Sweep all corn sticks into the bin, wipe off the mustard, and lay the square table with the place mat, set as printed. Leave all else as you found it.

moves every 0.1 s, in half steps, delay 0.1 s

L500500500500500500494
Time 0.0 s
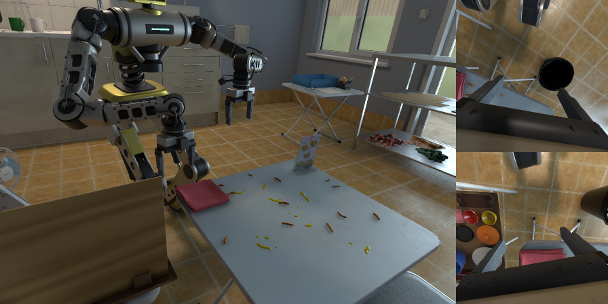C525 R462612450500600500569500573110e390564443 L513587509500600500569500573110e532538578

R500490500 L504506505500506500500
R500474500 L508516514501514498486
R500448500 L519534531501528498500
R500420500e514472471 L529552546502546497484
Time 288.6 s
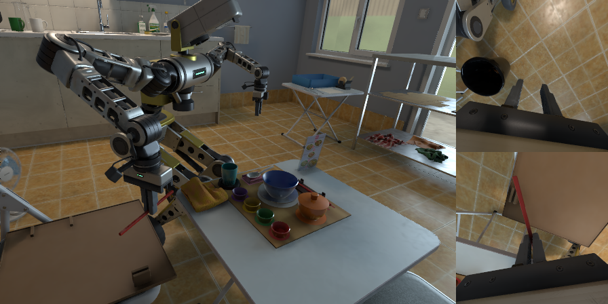C525 R458611393500600501408499540005e400523424 L544609610500600500535500594036e495534659

R617482508498474499500
R617488512500474500500
R618490518501472498500
R619490525501472498500
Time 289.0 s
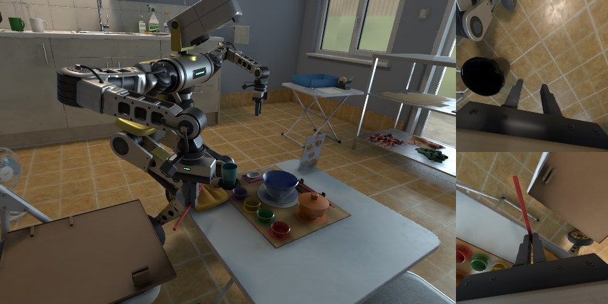C525 R480607395499600500403499523005e412539414 L544609610500600500535500594036e495534659

R618490531498472499500e607594484
R616490535498472499500e615572495
R616488539500474500500e619552504
R614490545500474500500
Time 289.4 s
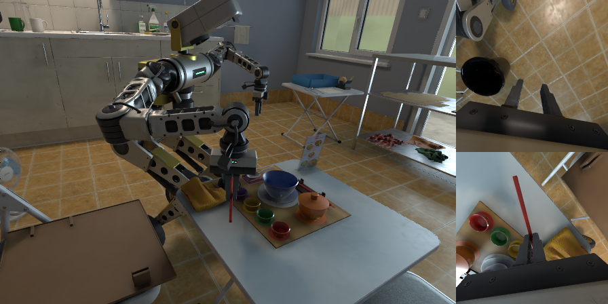C525 R509604402500600500400500500005e435559410 L544609610500600500535500594036e495533659

R611490551498472499500
R608492553498472499500
R608490558500474500500
R606490561501476498500
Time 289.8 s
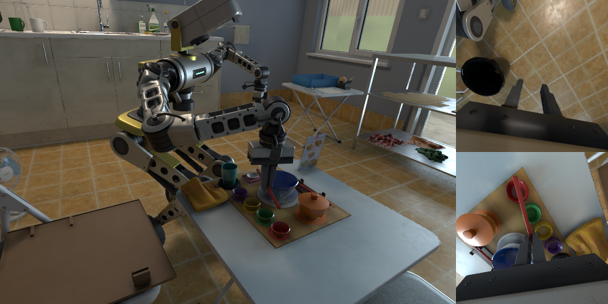C525 R533602413499600500402499480005e460565415 L544609610500600500535500594036e495534659

R602490564501476498500
R598494566498474499500
R593498568498476499500
R582518562501480498500
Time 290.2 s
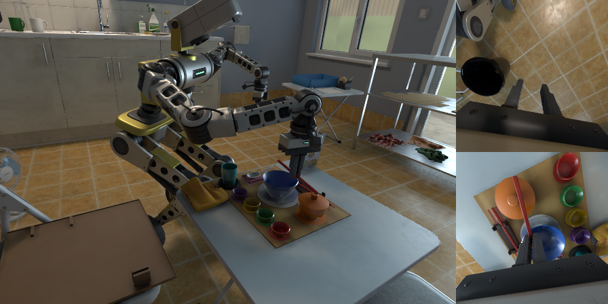C525 R555600428499600500408499462005e483563426 L544609610500600500535500594036e495534659

R568538554501482498500
R557554546499486497500
R548560538499488497500
R528558525
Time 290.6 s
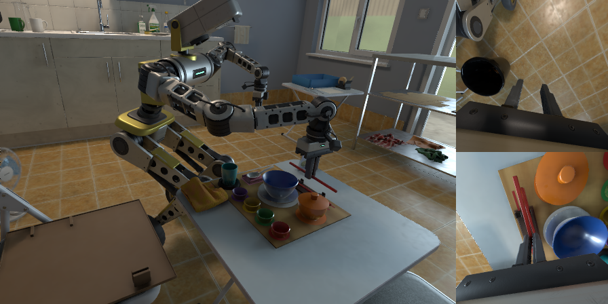C525 R568607438500600500413500452005e496562439 L544609610500600500535500594036e495534659

R510548510500498500500
R502536501
R500524500500500500510
R498512499500500500508
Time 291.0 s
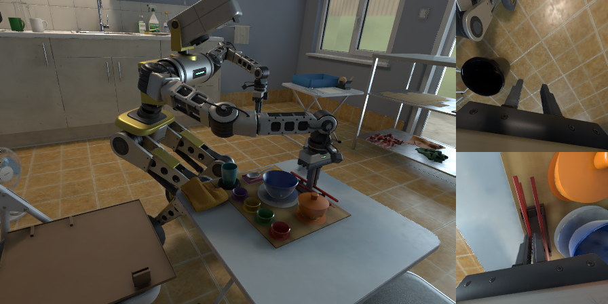C525 R571618441500600500414500449005e499565444 L544609610500600500535500594036e495534659

R500504500
hold
hold
hold
R500484500
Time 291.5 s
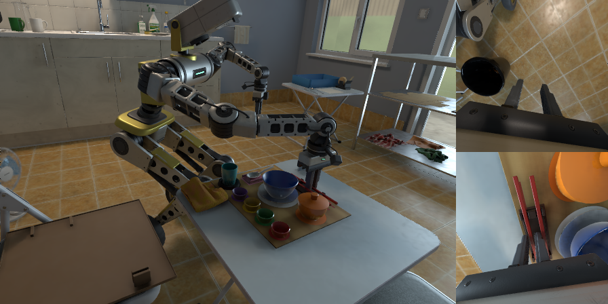C525 R571620441500600500414500449013e499566445 L544609610500600500535500594036e495534659

R500464500
R500438500
R496422500500502500513
R480424503500506500500
